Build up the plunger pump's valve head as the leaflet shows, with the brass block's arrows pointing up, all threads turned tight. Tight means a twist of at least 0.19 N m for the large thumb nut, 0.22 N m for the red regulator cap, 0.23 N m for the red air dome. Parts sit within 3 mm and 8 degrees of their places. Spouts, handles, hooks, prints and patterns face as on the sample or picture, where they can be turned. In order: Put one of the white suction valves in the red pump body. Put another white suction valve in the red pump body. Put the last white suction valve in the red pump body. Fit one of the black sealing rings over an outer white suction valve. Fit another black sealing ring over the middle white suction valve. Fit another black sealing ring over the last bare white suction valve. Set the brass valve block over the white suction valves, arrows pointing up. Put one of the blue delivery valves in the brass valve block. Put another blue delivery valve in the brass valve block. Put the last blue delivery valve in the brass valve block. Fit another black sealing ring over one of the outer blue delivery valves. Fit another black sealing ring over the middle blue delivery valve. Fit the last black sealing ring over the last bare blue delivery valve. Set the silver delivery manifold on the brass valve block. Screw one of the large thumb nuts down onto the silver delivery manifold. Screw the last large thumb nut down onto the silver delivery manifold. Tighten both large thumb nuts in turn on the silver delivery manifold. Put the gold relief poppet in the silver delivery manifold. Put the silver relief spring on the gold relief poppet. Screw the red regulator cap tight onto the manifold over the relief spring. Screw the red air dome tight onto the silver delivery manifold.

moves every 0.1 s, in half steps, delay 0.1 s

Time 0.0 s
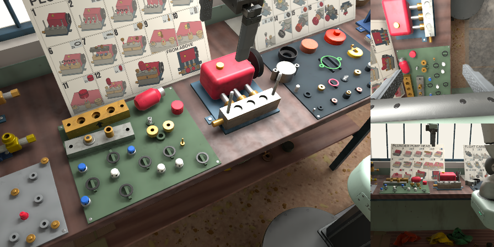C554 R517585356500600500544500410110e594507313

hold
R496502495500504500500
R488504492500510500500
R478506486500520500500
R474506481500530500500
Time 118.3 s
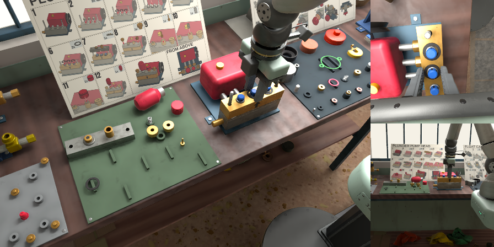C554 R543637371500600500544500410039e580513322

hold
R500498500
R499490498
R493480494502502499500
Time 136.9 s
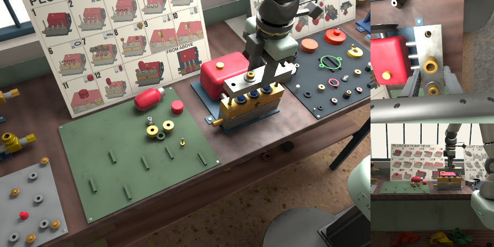C554 R543625371501600501544500410040e589509318

R500504500
hold
R502498499
hold
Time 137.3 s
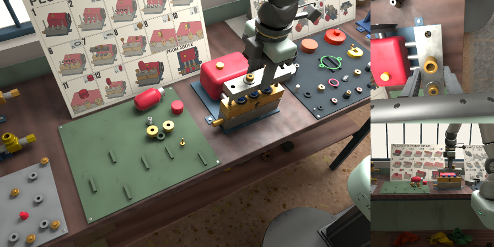C554 R543626371501600501544500410040e588509318

R500496500
R500498500
R500510500
R500522500
R500522500
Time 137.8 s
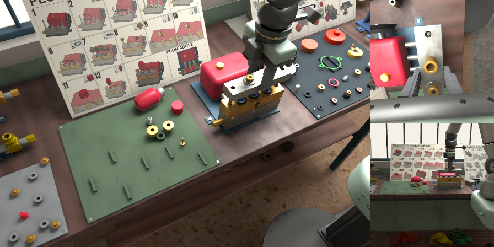C554 R543628371501600501544500410040e586510319

R501518502
R500512500
R500510500
R500510500
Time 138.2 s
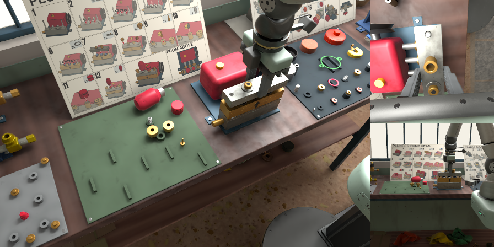C554 R543633371501600501544500410040e583511320

R500508500
R502502499
hold
hold
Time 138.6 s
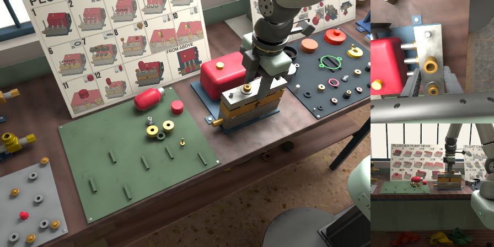C554 R543635371500600500544500410040e582512321

R500496500500500500500
hold
hold
hold
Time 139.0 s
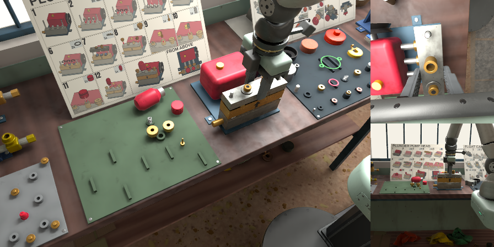C554 R543635371500600500544500410040e582512321

R500500500500500500510
R500500500500500500508
hold
hold
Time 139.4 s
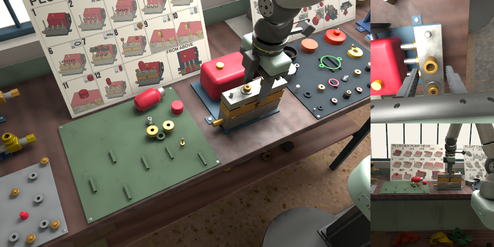C554 R543635371500600500544500410048e582512321

R500498500
R500490500
R500476500501500497500
R500456500
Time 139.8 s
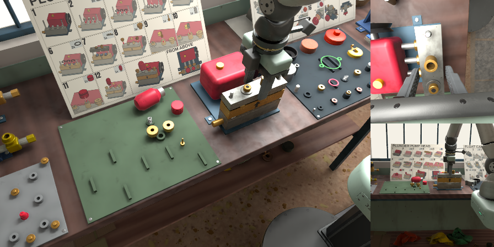C554 R543632371501600501544500410048e584511320

R489442496500496500500
R463442491500490500500
R436460486500484500500
R416492480498478501500
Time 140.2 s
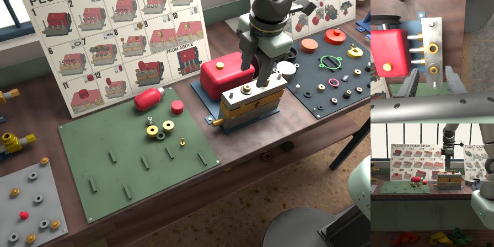C554 R535620369501600501550500413048e588509317

R410518478498474501500
R408532478500474500500
R410538478500472500500
R413542479498472501500
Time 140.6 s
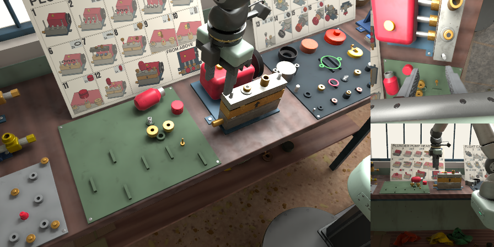C554 R517625365501600500565500424048e577514318

R416546480499474503500
R418548481501476502500
R428548483501478502500
R443548487499484503500
